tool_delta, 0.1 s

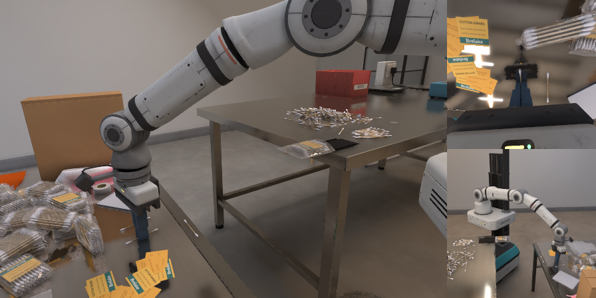R -184 345 499, 0 100 0, -66 0 76, 1. Camera 838, -1 31 95, 100 4 0

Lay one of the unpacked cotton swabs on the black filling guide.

R495498474500500500499
